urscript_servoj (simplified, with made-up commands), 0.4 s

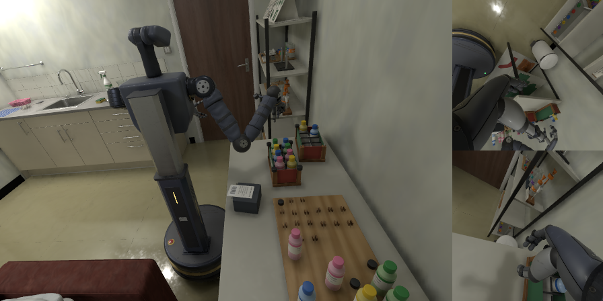R joints -23 24 74 121 54 -96 -20, 226 -587 997, 1 -1 -100, 94 -34 1, 39, tips 15 20 124, 24 74 125, 6 74 125, -10 40 66, -22 39 60. L joints 68 10 -85 46 -46 68 -89, 575 -93 972, -28 -96 7, 9 5 99, 96, tips 15 12 123, 21 -106 124, 4 -106 125, -13 -107 122, -28 -104 102. Torso joints 773. Base. Camera -978 -420 1572, 83 11 -54, 5 -99 -13
right: servoj([-0.4040, 0.4233, 1.2997, 2.1052, 0.9510, -1.6697, -0.3429])
right: rq_move(151)
right: set_thumb([0.015, 0.020, 0.124])
right: set_index([0.024, 0.074, 0.125])
right: set_middle([0.006, 0.074, 0.125])
right: set_ring([-0.010, 0.040, 0.066])
right: set_little([-0.022, 0.039, 0.060])
left: servoj([1.1781, 0.1818, -1.4881, 0.7985, -0.8092, 1.1804, -1.5490])
left: rq_move(0)
left: set_thumb([0.015, 0.012, 0.123])
left: set_index([0.021, -0.106, 0.124])
left: set_middle([0.004, -0.106, 0.125])
left: set_ring([-0.013, -0.107, 0.122])
left: set_little([-0.028, -0.104, 0.102])
set_torso([0.773])
set_base([0.000, 0.000, 0.0000])

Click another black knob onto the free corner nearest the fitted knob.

right: servoj([-0.5794, 0.2679, 1.5657, 2.1534, 1.1478, -1.6911, -0.4859])
right: rq_move(152)
right: set_ring([-0.010, 0.041, 0.066])
right: set_little([-0.021, 0.039, 0.060])
left: servoj([1.1803, 0.1863, -1.4885, 0.8080, -0.8097, 1.1774, -1.5435])
set_torso([0.771])
set_base([0.000, 0.000, -0.0001])
